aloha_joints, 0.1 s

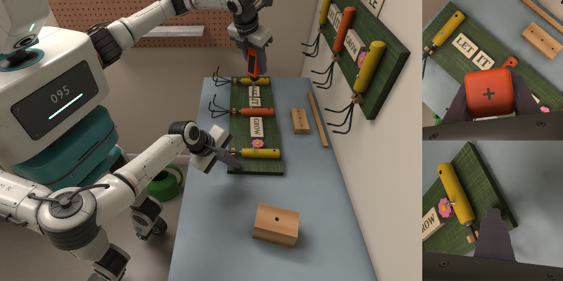R joints 80 -4 -97 79 -122 53 -62, 496 215 896, 37 47 -80, -29 -77 -58, 0. L joints 119 70 -104 99 79 -104 94, 459 493 1082, 13 35 -93, 94 -34 1, 42. Torso joints 377. Base. Camera 676 -282 1545, -33 62 -71, 90 43 -5
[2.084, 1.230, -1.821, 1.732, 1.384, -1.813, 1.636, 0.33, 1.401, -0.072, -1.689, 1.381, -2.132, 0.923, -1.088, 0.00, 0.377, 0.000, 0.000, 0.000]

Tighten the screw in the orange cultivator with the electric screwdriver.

[2.083, 1.227, -1.819, 1.728, 1.386, -1.813, 1.630, 0.25, 1.397, -0.076, -1.693, 1.373, -2.132, 0.922, -1.091, 0.00, 0.377, 0.000, 0.000, 0.000]
